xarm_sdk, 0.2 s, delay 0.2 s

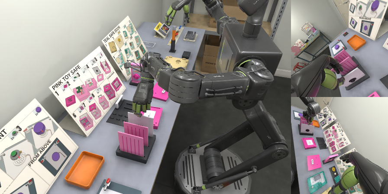R 301 -306 383, 1 1 -100, 92 39 1, 96, tips 15 -12 123, 21 106 124, 4 106 125, -13 107 122, -28 104 102. L 474 197 180, -1 1 -100, -27 -96 -1, 16, tips 15 -31 124, 23 -62 125, 6 -62 125, -10 -40 66, -21 -39 60. Base. Camera 396 938 880, 5 -77 -64, -100 -7 -1
right.set_servo_cartesian([300.9, -306.2, 382.7, 179.6, -0.2, 112.9])
right.set_gripper_position(850)
right.move_thumb(15.0, -12.0, 123.1)
right.move_index(21.1, 105.7, 124.2)
right.move_middle(4.0, 106.3, 125.3)
right.move_ring(-12.5, 106.7, 121.6)
right.move_little(-28.1, 104.4, 102.2)
left.set_servo_cartesian([474.4, 197.0, 179.9, -179.6, 0.4, -15.6])
left.set_gripper_position(139)
left.move_thumb(14.8, -31.2, 124.1)
left.move_index(23.2, -62.0, 124.8)
left.move_middle(6.2, -61.9, 124.9)
left.move_ring(-9.7, -40.4, 65.7)
left.move_little(-21.5, -39.3, 59.6)
base.move(0.0, 0.0, 0.0)

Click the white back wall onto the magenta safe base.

right.set_servo_cartesian([301.1, -306.2, 382.6, 179.6, -0.2, 112.9])
left.set_servo_cartesian([474.6, 195.8, 172.9, -179.6, 0.5, -15.4])
left.set_gripper_position(107)
left.move_thumb(15.3, -35.7, 123.1)
left.move_middle(6.2, -59.9, 124.4)
left.move_ring(-9.8, -40.3, 65.1)
left.move_little(-21.3, -39.0, 59.1)
base.move(0.0, -0.1, 0.0)
